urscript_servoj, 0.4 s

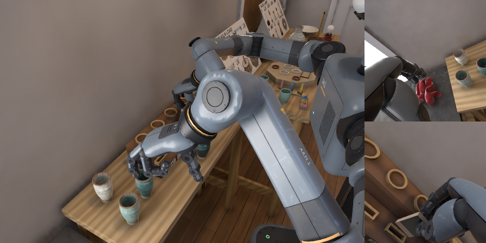R joints 68 54 -50 106 -132 103 -113, 555 -127 154, -6 -17 -98, 95 -30 0, 3, tips 17 37 123, 24 57 124, 6 55 125, -13 42 57. L joints 24 77 14 125 77 -98 38, 497 348 323, 0 0 -100, -100 0 0, 96, tips 17 13 122, 29 -106 123, 6 -107 125, -13 -40 67. Torso joints 596. Camera 387 708 723, 17 -78 -60, -98 -20 -2
servoj([1.1816, 0.9435, -0.8748, 1.8486, -2.3045, 1.8043, -1.9660]) # right
rq_move(248) # right
set_thumb([0.017, 0.037, 0.123]) # right
set_index([0.024, 0.057, 0.124]) # right
set_middle([0.006, 0.055, 0.125]) # right
set_ring([-0.013, 0.042, 0.057]) # right
servoj([0.4163, 1.3523, 0.2470, 2.1878, 1.3487, -1.7179, 0.6561]) # left
rq_move(0) # left
set_thumb([0.017, 0.013, 0.122]) # left
set_index([0.029, -0.106, 0.123]) # left
set_middle([0.006, -0.107, 0.125]) # left
set_ring([-0.013, -0.040, 0.067]) # left
set_torso([0.596])

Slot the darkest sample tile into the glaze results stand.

servoj([1.3903, 0.6578, -1.0647, 1.5467, -2.3080, 1.7588, -1.8784]) # right
rq_move(255) # right
set_thumb([0.019, 0.052, 0.118]) # right
set_index([0.023, 0.050, 0.121]) # right
set_middle([0.006, 0.047, 0.121]) # right
set_ring([-0.013, 0.041, 0.057]) # right
servoj([0.4178, 1.3528, 0.2488, 2.1859, 1.3517, -1.7194, 0.6555]) # left
set_torso([0.595])
